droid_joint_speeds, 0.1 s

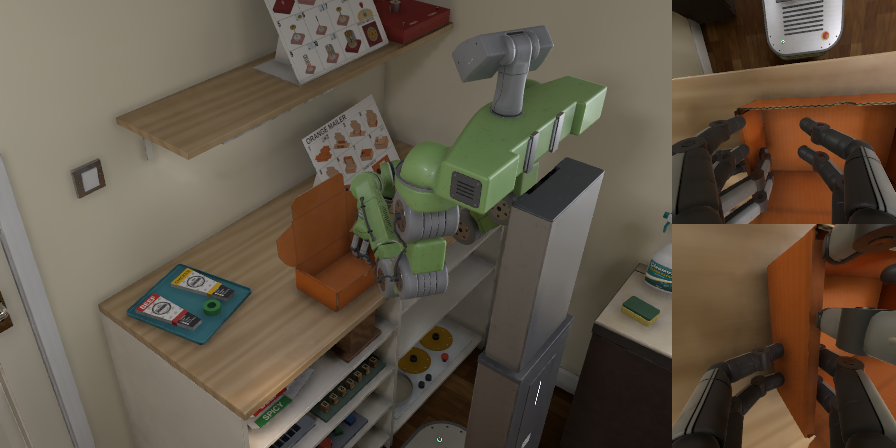R joints 7 -3 32 72 163 126 46, 491 -137 34, 3 45 -89, 4 89 45, 4, tips 19 -6 140, 18 14 143, -18 14 143, -18 -7 140. L joints -36 0 37 75 131 140 67, 423 -77 86, -1 -10 -99, 12 99 -10, 59, tips 18 24 146, 18 -51 146, -18 -49 146, -18 25 147. Torso joints 799. Base. Camera -556 1216 1357, 53 -61 -58, -76 -65 0

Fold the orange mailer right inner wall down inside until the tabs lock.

[-0.01, 0.02, -0.02, -0.02, 0.02, -0.03, 0.02, 1.00, 0.000, 0.000, 0.000, 0.000, 0.000, 0.000, 0.000, 0.000, 0.000, 0.000, 0.000, 0.000, 0.05, -0.02, -0.08, 0.03, 0.09, -0.13, 0.04, 0.55, 0.000, 0.000, 0.000, 0.000, 0.011, 0.004, 0.000, 0.000, 0.000, 0.000, 0.000, 0.000, -0.001, 0.000, 0.000, 0.00]
